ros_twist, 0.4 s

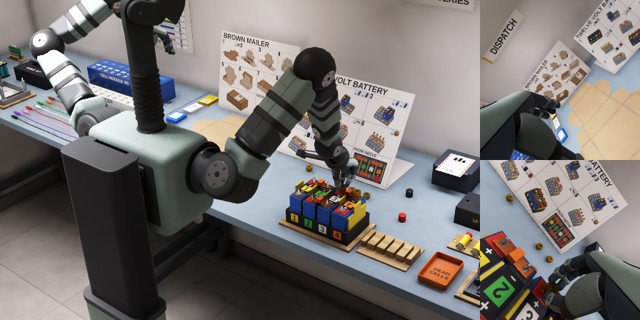R 493 -245 126, 1 1 -100, 100 2 1, 13, tips 14 28 104, 21 52 105, 4 54 105, -8 36 47. L 435 360 400, 0 0 -100, -100 0 0, 81, tips 13 10 103, 18 -89 104, 3 -89 105, -11 -90 102. Base. Camera -822 -1018 1087, 66 57 -50, 63 -78 -6

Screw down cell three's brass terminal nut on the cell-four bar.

right_twist: {linear: {x: 0.002, y: 0.001, z: 0.000}, angular: {x: 0.00, y: 0.01, z: -1.80}}
right_gripper: {position: 0.000}
right_thumb: {thumb_x: -0.001, thumb_y: 0.002, thumb_z: -0.003}
right_index: {index_x: 0.000, index_y: 0.000, index_z: 0.000}
right_middle: {middle_x: 0.000, middle_y: 0.000, middle_z: 0.000}
right_ring: {ring_x: 0.000, ring_y: 0.000, ring_z: 0.000}
left_twist: {linear: {x: 0.000, y: 0.002, z: -0.001}, angular: {x: 0.00, y: 0.00, z: 0.00}}
left_gripper: {position: 0.081}
left_thumb: {thumb_x: 0.000, thumb_y: 0.000, thumb_z: 0.000}
left_index: {index_x: 0.000, index_y: 0.000, index_z: 0.000}
left_middle: {middle_x: 0.000, middle_y: 0.000, middle_z: 0.000}
left_ring: {ring_x: 0.000, ring_y: 0.000, ring_z: 0.000}
cmd_vel: {linear: {x: 0.000, y: 0.000}, angular: {z: 0.000}}
